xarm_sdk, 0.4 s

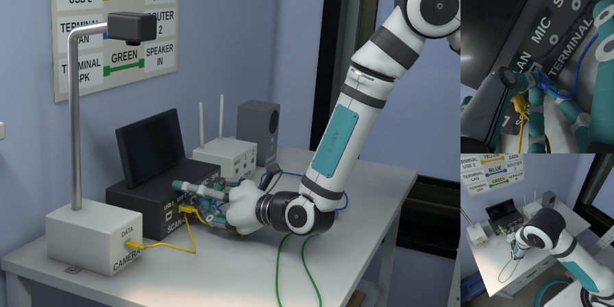R 711 149 901, 96 -21 -21, -13 33 -93, 4, tips 0 -9 145, 89 -29 145, 8 13 147, -4 4 143, -89 -29 146. Camera 128 1145 1376, 45 -84 -30, -87 -49 5
arm.set_servo_cartesian([711.0, 149.0, 900.9, -102.6, 16.9, -105.8])
arm.set_gripper_position(21)
arm.move_thumb(0.0, -8.9, 145.0)
arm.move_index(89.2, -29.3, 145.2)
arm.move_middle(7.8, 12.6, 147.4)
arm.move_ring(-4.3, 4.3, 143.1)
arm.move_little(-89.0, -29.3, 145.5)

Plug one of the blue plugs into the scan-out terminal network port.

arm.set_servo_cartesian([713.1, 149.3, 900.9, -102.6, 16.8, -105.6])
arm.set_gripper_position(0)
arm.move_thumb(0.0, -0.5, 139.8)
arm.move_index(89.7, -29.4, 145.0)
arm.move_middle(0.7, 1.5, 140.4)
arm.move_ring(-1.3, 2.2, 140.9)
arm.move_little(-89.5, -29.2, 144.7)
